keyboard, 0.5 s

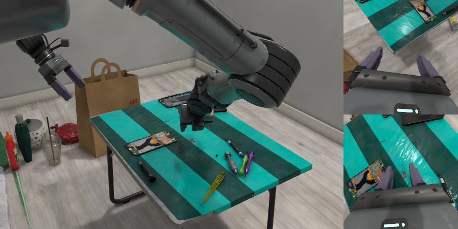R 63 584 1025, -10 77 63, 99 0 16, 44. L -324 521 1154, 63 76 -14, -21 0 -98, 94. Base. Camera 637, 0 47 88, 100 0 0

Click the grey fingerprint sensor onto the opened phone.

R> d3 f10 s6 e1
